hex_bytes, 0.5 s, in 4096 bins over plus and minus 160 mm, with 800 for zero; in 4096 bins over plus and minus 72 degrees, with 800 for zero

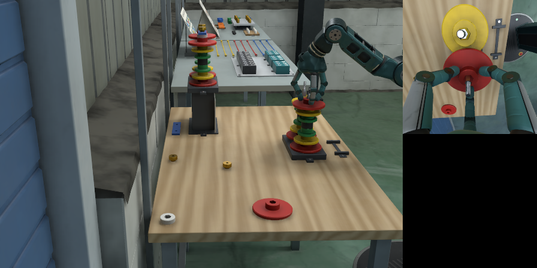R 365 444 1552, 1 100 0, 83 -1 -56, 44, tips 0 -32 152, 25 15 152, -26 15 153. Base. Camera 650, 0 35 94, 100 1 0

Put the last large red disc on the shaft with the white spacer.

802803674800800800A878007E280181580E8017DD812801800800800
